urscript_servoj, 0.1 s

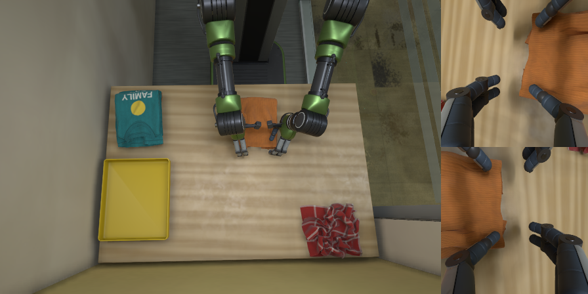R joints -6 26 52 13 -95 -2, 618 -107 65, 36 24 -90, 93 0 37, 48, tips 0 -33 146, 12 32 147, -12 32 147. L joints -15 30 44 18 -90 3, 618 10 65, 36 -31 -88, -93 0 -37, 47, tips 0 33 145, 12 -32 147, -12 -32 147. Torso joints 759. Base. Camera 859 -205 1093, -22 1 -97, 1 100 1
servoj([-0.1134, 0.4523, 0.9044, 0.2264, -1.6599, -0.0268]) # right
rq_move(158) # right
set_thumb([0.000, -0.033, 0.146]) # right
set_index([0.012, 0.032, 0.147]) # right
set_middle([-0.012, 0.032, 0.147]) # right
servoj([-0.2638, 0.5254, 0.7734, 0.3208, -1.5621, 0.0564]) # left
rq_move(159) # left
set_thumb([0.000, 0.033, 0.145]) # left
set_index([0.012, -0.032, 0.147]) # left
set_middle([-0.012, -0.032, 0.147]) # left
set_torso([0.759])
set_base([0.000, 0.000, 0.0000])

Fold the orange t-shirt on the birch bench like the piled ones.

servoj([-0.1138, 0.4370, 0.9453, 0.2269, -1.6848, -0.0207]) # right
rq_move(149) # right
set_thumb([0.000, -0.036, 0.146]) # right
set_index([0.012, 0.035, 0.147]) # right
set_middle([-0.012, 0.035, 0.147]) # right
servoj([-0.2613, 0.5060, 0.8197, 0.3204, -1.5883, 0.0626]) # left
rq_move(156) # left
set_thumb([0.000, 0.034, 0.145]) # left
set_middle([-0.012, -0.033, 0.147]) # left
set_base([0.000, 0.000, 0.0001])
